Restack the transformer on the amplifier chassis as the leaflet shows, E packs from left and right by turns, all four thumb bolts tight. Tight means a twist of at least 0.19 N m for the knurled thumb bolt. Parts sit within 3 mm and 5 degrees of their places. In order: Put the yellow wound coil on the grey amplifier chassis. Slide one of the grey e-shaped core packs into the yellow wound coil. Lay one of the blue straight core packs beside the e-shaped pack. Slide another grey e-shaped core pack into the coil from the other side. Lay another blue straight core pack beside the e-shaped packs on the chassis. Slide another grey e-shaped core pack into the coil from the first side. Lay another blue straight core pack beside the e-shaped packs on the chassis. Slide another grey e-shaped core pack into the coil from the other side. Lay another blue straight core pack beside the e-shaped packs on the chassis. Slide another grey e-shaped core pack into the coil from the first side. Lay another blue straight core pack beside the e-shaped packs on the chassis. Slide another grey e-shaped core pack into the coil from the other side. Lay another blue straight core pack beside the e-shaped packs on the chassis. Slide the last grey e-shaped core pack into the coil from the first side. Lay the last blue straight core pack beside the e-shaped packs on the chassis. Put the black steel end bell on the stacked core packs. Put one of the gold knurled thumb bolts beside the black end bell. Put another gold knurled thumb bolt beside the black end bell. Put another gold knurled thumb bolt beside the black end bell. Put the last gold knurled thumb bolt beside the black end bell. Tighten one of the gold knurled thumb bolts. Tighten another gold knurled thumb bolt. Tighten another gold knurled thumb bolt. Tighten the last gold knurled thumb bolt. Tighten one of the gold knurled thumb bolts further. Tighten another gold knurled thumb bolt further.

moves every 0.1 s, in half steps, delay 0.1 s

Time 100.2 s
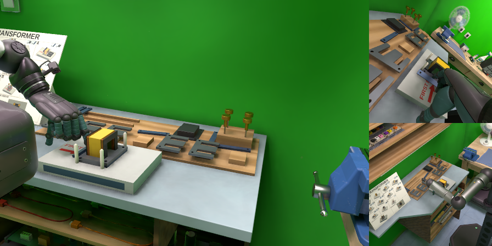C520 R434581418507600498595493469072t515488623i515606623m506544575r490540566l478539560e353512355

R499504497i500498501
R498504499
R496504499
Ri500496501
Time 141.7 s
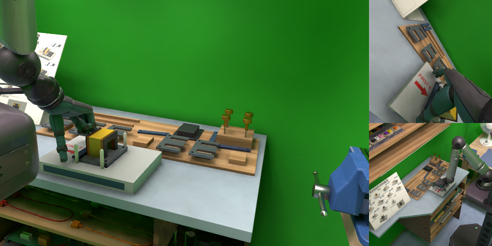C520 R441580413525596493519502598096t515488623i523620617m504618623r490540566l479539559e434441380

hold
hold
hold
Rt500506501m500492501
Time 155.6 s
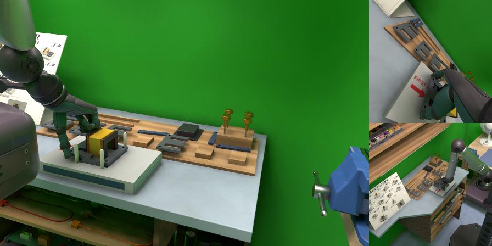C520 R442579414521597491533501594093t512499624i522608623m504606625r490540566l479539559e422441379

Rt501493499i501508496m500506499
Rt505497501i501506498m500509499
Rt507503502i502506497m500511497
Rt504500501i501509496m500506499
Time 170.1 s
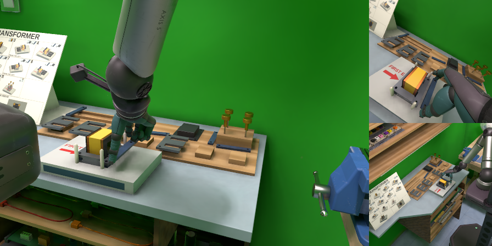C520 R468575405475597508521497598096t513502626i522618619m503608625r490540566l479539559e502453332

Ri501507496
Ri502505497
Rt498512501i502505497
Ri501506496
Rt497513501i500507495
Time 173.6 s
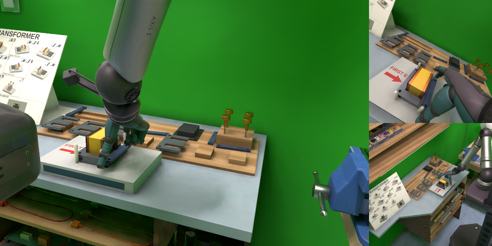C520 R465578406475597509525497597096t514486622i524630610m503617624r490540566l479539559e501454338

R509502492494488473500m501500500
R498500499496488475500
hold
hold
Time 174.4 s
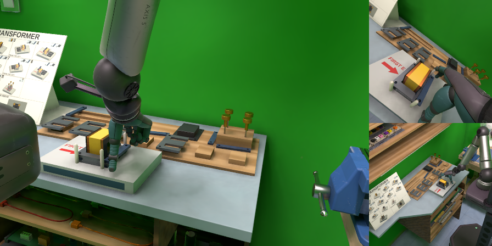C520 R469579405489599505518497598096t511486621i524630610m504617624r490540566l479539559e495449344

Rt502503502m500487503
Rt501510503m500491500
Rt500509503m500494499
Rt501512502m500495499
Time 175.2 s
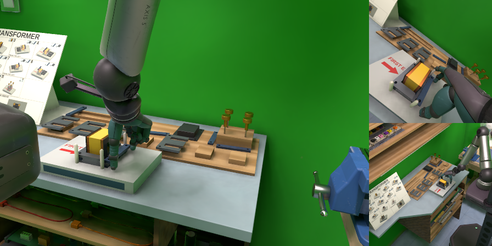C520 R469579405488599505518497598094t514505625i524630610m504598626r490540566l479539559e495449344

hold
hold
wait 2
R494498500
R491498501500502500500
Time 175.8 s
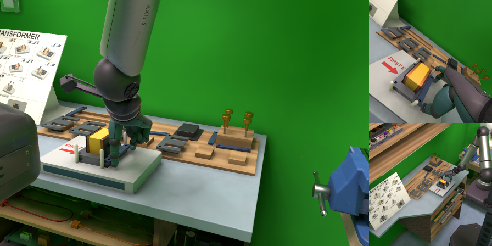C520 R469579405488599505518497598087t515512625i524630610m504598626r490540566l479539559e495449344

R487498502
R487500502
R487500502500502500500
R489500501
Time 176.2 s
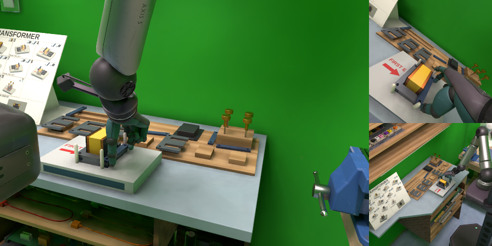C520 R467579405489599505519497598087t515512625i524630610m504598626r490540566l479539559e494449346

Rt500497500
Rt500494500
Rt501494500
Rt502496500m500499499
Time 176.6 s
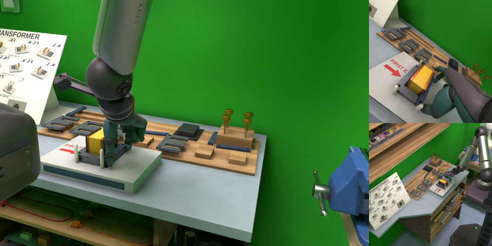C520 R466579406489599505520498598089t514510625i524630610m504597626r490540566l479539559e494449348

hold
R499496497t503502501
R506482496t502505501
R515462494t501507501
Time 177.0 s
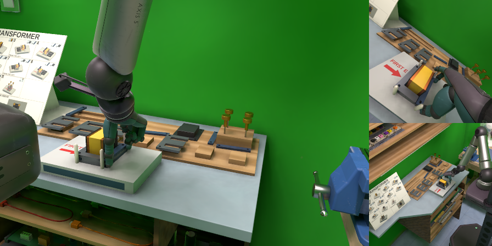C520 R466578406488599505519498598091t515507625i524630610m504596625r490540566l479539559e494449347

R516448497501500498500t499506501m500501501
R509460497t499502500
Rt499499499
hold
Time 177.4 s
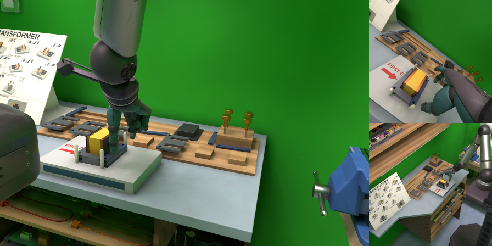C520 R468571405489599505519497598086t515513626i524630610m504597625r490540566l479539559e490442342

Rt500499499
R499502497
R499514497
R499510497
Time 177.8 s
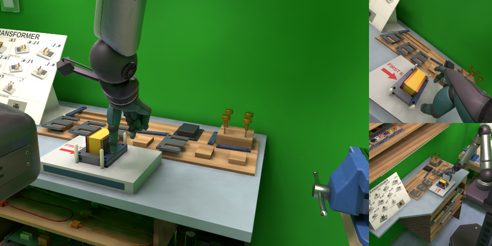C520 R468571405489599505519497598087t515512625i524630610m504597626r490540566l479539559e490442342

R504470501
R514430515499502496500
R537424548495506484500
R556446584490508473500
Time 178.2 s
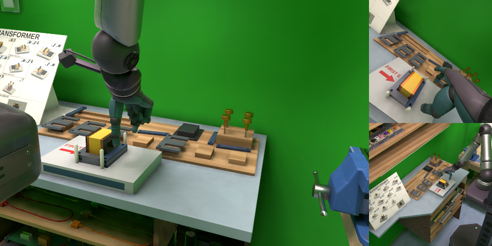C520 R470566407491599505520497598087t515512625i524630610m504597626r490540566l479539559e487438340

R572470613486510468500e382472606
R577490621486510466500e389500623
R579512617486510466500e391530636
R569536603490508467500e400554640
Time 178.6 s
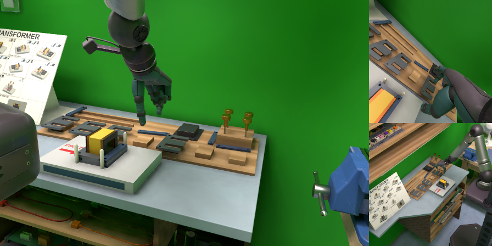C520 R483561426509599496526501597087t515512625i524630610m504597626r490540566l479539559e467432355

R548564571493506477500e444568616
R526580536496502486500e491570583
R514576509498502493500e520560553
R507556498
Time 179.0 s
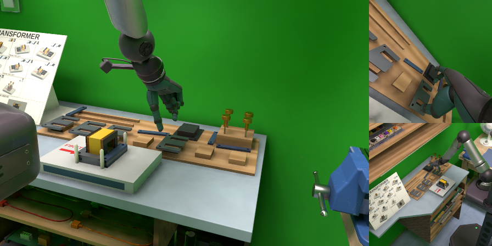C520 R491572438521597491529502596087t515512625i524630610m504597626r490540566l479539559e456442375

R503530497
hold
hold
hold
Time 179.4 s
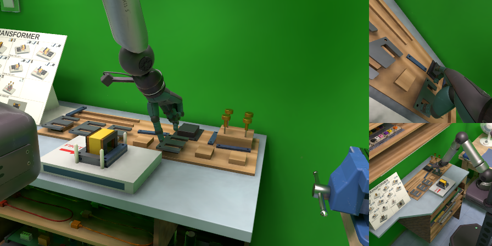C520 R492577438523597491529502596087t515512625i524630610m504597626r490540566l479539559e459447379

hold
hold
hold
R501500496
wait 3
Ri499495504m500511499
Rt501489500m500512499
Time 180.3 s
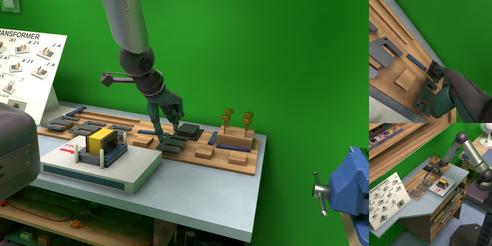C520 R492578438523597491529502596087t515512625i524630610m504598626r490540566l479539559e459447379

Ri499495504m500511499
Rt501490500i499495504m500507499
Rt500492500i499494504
Ri499491506
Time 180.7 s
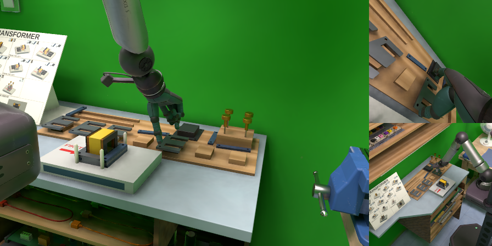C520 R492578438523597491529502596096t516501625i523623615m504611624r490540566l479539559e459447379

Ri499493504
hold
hold
R499514497
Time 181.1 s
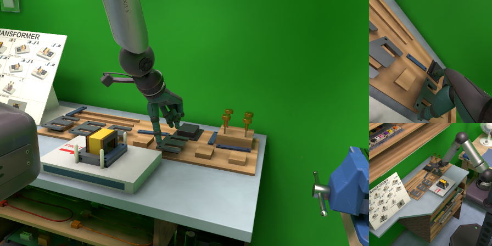C520 R492578438523597491529502596096t515496625i522615620m504613624r490540566l479539559e459447379

R499528497
R499536497
R501532498
R499520497
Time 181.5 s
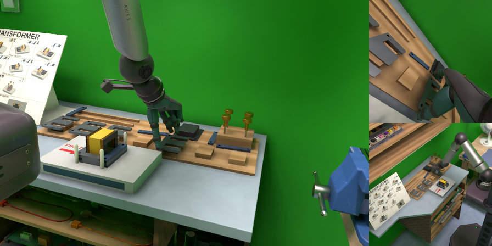C520 R492582438522597491529502596096t515496625i522615620m504613624r490540566l479539559e461450381

hold
hold
hold
Rt500513500i499491504m500487503
Ri500492503
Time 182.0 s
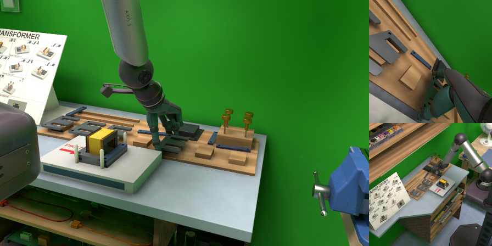C520 R492584438523597491529502596096t515496625i522615620m504613624r490540566l479539559e462452382

Rt500512499m500487502
Rt499517498m500486501
Rt498522498i501498501m500486501
Rt494521498m501486501
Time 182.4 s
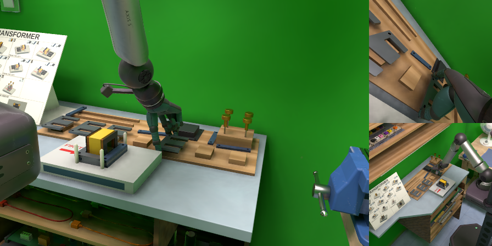C520 R492584438523597491529502596093t516500624i521609623m504606626r490540566l479539559e462452382

Rt493519498i501496502
Rt494517498i501493503m501482502
Rt497516498i500493503m500481502
hold
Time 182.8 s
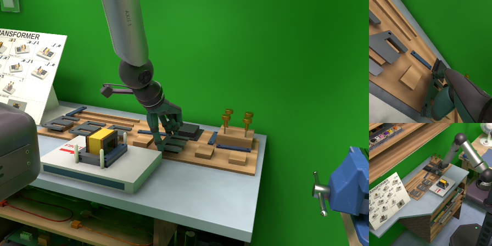C520 R492584438523597491529502596092t510504624i522612622m504609625r490540566l479539559e462452382

hold
R501480498
R499456496500504500500
R498424493500516500500
R496404488500530500500
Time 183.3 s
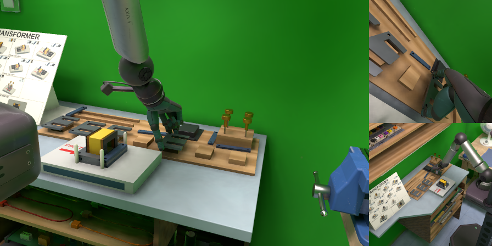C520 R492582437522597491530502595092t510504624i522612622m504610625r490540566l479539559e461450381

R495420484500542500500
R493450483500548500500
R495476484500550500500
R495484484501556498500
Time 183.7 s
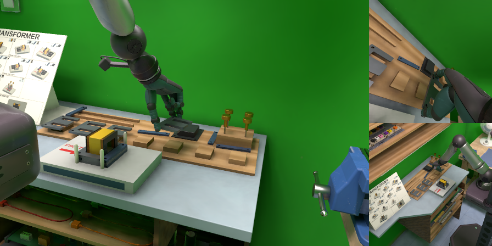C520 R491569435519597486550503586092t510504624i522612622m504610625r490540566l479539559e436443382

R496486482501564498500e267660542
R492486478501572496500e297688527
R494488475499582496500e349684510
R494492468499588496500e405666506
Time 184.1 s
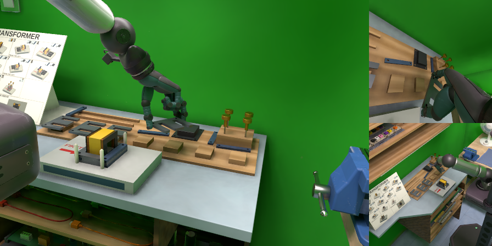C520 R489567431512597480579503562092t510504624i522612622m504610625r490540566l479539559e398466389

R496496467499590497500e451636507
R497498465499590497500e487606513
R495498465498592499500e509574516
R496498463500592500500e530550523
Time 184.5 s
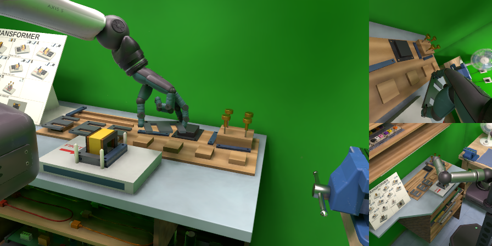C520 R487567426501597476599502512092t510504624i522612622m504610625r490540566l479539559e385492391

R496500463500592500500e544538527
R496500461499590502500e553524530
R496500461499590502500e559516531
R494498460499590502500
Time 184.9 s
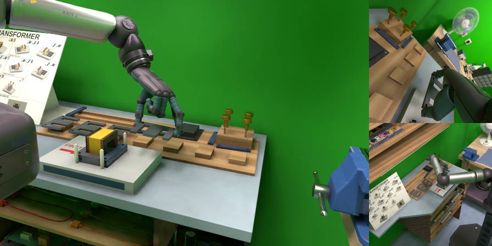C520 R486567420488597479590502457092t510504624i522612622m504610625r490540566l479539559e391500394

R494500462499592502500
R494498462499592502500
R494498460499592502500e564492522
R494498460499590502500e561486518
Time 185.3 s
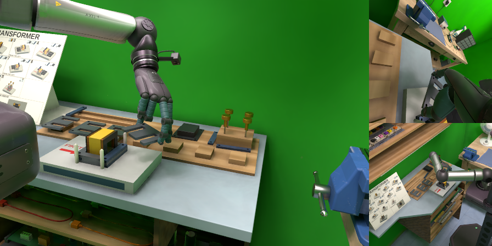C520 R484567414479597489554502416092t510504624i522612622m504610625r490540566l479539559e401500399

R492498461501590503500e566460516
R491500463501588503500e572428512
R491516465501580503500e571428507
R493528470499566502500e559456505
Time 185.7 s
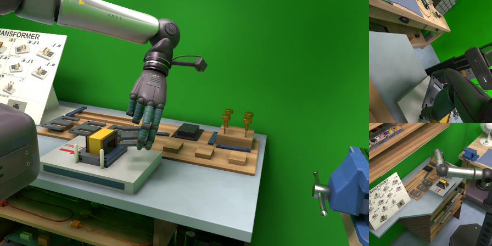C520 R482567408476597502500502400092t510504624i522612622m504610625r490540566l479539559e412494402

R496540480499542502500e540490505
R497542489500522500500
R499528496
hold
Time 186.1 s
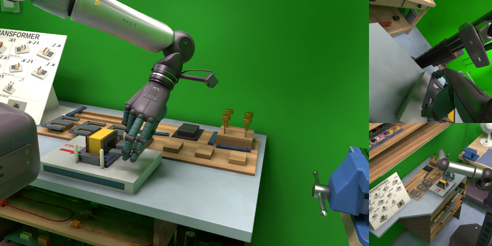C520 R481573405478597509470502405092t510504624i522612622m504610625r490540566l479539559e420489403

hold
hold
R501500496499500502500
R503502499499504504500
R504506501498508506500
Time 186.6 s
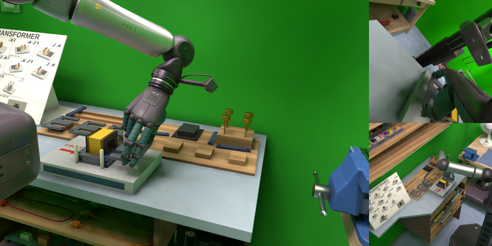C520 R481575405478597509469502405092t510504624i522612622m504610625r490540566l479539559e420490403

R501506503498508506500
R495504503499506504500e516494501
R491502503e509484499
R489500503e505480497
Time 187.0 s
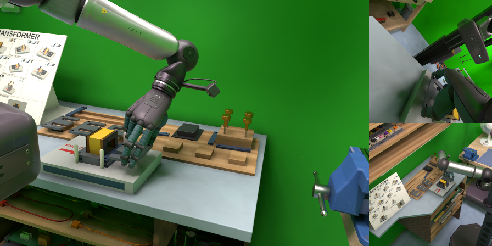C520 R481576406476597509465500406092t510504624i522612622m504610625r490540566l479539559e423490403

R489502501e501488498
R489500501e498496499
R489502503e496496499
R489502503e498498499
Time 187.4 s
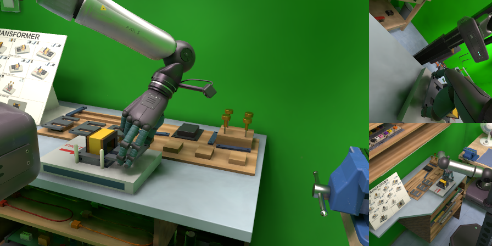C520 R479577406476597509464500407092t510504624i522612622m504610625r490540566l479539559e423488403

R489502501e492502499
R489500501e494502500
R487500500
R487498502
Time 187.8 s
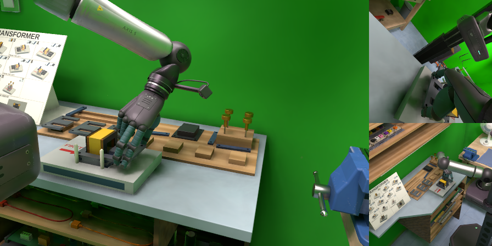C520 R476578407476597509464500407092t510504624i522612622m504610625r490540566l479539559e422488403

R489498503499500502500
R489498503
R489498501501500503500
R489498501501500503500
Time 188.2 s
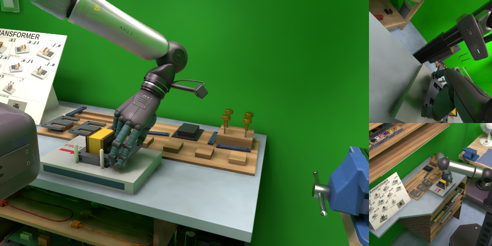C520 R474578408475596509464499407092t510504624i522612622m504610625r490540566l479539559e421487403

R489498501
R489498501501500503500
hold
hold
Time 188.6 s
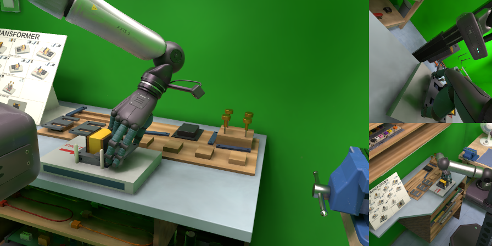C520 R472578409474596509464500407092t510504624i522612622m504610625r490540566l479539559e420487402

hold
Rt503512499i500497501m500486502
Rt503494500i501507496m500511497
Rt506488500i501505498m500513496
Rt506487499i502505497m500513495
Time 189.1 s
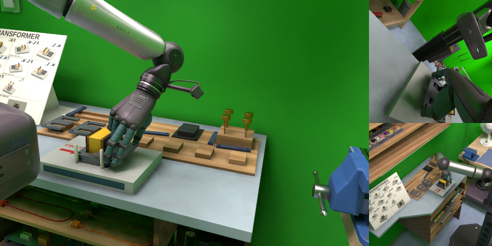C520 R471578409474596510464500407093t513503624i522613621m504611625r490540566l479539559e419486402

R501500498t502487498i501505497m500506498
Rt498494499i500504498m500499501
Rt497499500m500496502
Rt499506501
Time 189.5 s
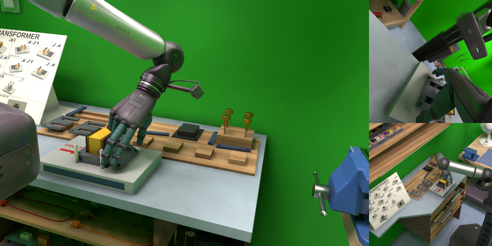C520 R471578409474596510464500407096t516488623i523619618m504623622r490540566l479539559e420486402

Rt500507501
Rt500506501
hold
hold
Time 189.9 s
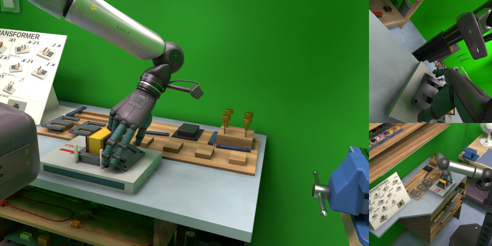C520 R471578409474596510464500407096t515494624i523620617m504619623r490540566l479539559e420486402

hold
R522498491
R541498484500498500500
R542496487501480496500
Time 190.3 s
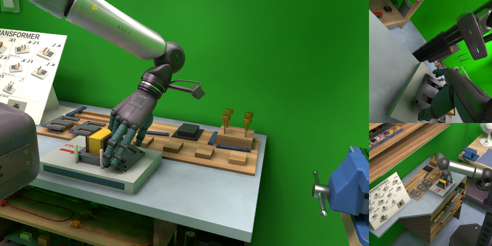C520 R473578408474596510464500407096t514496624i523620617m504619623r490540566l479539559e420486402

R526492492503464492500e475508498
R507492498503466492500e463506496
R501494498502482494500
hold
